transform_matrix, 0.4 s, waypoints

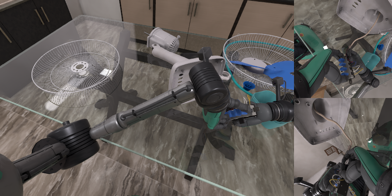R 450 -168 145, -38 82 43, 21 53 -82, 0, tips 18 37 106, 19 53 108, 7 45 65, -10 42 58, -22 41 52. L 416 -177 171, 21 -90 -39, -13 -42 90, 54, tips 10 -11 124, 25 -83 125, 6 -78 125, -10 -43 56, -22 -41 51. Camera 128 16 543, 62 14 -77, 20 -98 -2
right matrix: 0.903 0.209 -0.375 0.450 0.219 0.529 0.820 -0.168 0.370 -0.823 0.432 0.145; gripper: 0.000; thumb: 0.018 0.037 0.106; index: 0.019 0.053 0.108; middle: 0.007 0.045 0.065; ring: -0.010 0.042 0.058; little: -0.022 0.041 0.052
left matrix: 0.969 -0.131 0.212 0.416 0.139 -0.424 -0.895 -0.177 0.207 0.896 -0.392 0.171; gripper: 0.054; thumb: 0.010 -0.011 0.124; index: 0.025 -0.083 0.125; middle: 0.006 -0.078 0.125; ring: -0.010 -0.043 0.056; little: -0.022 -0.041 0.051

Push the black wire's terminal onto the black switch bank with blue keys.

right matrix: 0.901 0.229 -0.368 0.446 0.217 0.496 0.841 -0.167 0.375 -0.838 0.397 0.146; thumb: 0.018 0.042 0.104; index: 0.020 0.048 0.106; ring: -0.010 0.042 0.057; little: -0.022 0.041 0.053
left matrix: 0.969 -0.131 0.211 0.417 0.138 -0.423 -0.896 -0.177 0.207 0.897 -0.391 0.170; gripper: 0.039; thumb: 0.018 -0.055 0.112; index: 0.022 -0.057 0.120; middle: 0.006 -0.061 0.119
